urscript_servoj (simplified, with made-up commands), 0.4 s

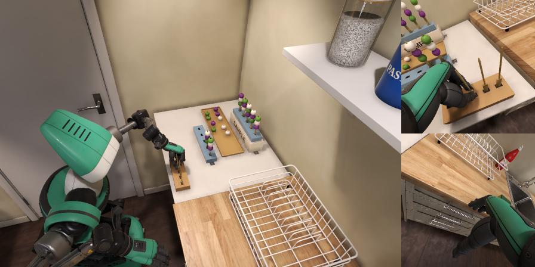R joints 79 118 -25 130 110 -74 26, 401 -356 93, 0 0 -100, 100 0 0, 96, tips 15 -12 123, 21 106 124, 4 106 125, -13 107 122, -28 104 102. L joints 100 52 -56 129 67 -93 86, 508 91 36, 6 -33 -94, -99 -17 0, 0, tips 15 -36 125, 17 -50 125, 6 -44 70, -10 -40 62, -21 -40 55. Torso joints 101. Base. Camera 541 -723 988, 7 74 -67, 100 -9 0
right: servoj([1.3722, 2.0603, -0.4325, 2.2739, 1.9240, -1.2884, 0.4551])
right: rq_move(0)
right: set_thumb([0.015, -0.012, 0.123])
right: set_index([0.021, 0.106, 0.124])
right: set_middle([0.004, 0.106, 0.125])
right: set_ring([-0.013, 0.107, 0.122])
right: set_little([-0.028, 0.104, 0.102])
left: servoj([1.7536, 0.9045, -0.9712, 2.2509, 1.1704, -1.6206, 1.5000])
left: rq_move(255)
left: set_thumb([0.015, -0.036, 0.125])
left: set_index([0.017, -0.050, 0.125])
left: set_middle([0.006, -0.044, 0.070])
left: set_ring([-0.010, -0.040, 0.062])
left: set_little([-0.021, -0.040, 0.055])
set_torso([0.101])
set_base([0.000, 0.000, 0.0000])

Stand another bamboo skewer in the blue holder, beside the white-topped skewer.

right: servoj([1.3715, 2.0596, -0.4283, 2.2736, 1.9247, -1.2906, 0.4564])
left: servoj([1.8384, 0.9226, -0.9228, 2.1565, 1.2720, -1.6530, 1.4078])
left: set_thumb([0.016, -0.047, 0.121])
left: set_index([0.018, -0.046, 0.123])
left: set_middle([0.006, -0.044, 0.066])
left: set_ring([-0.010, -0.040, 0.058])
left: set_little([-0.021, -0.040, 0.053])
set_base([0.000, 0.000, -0.0001])
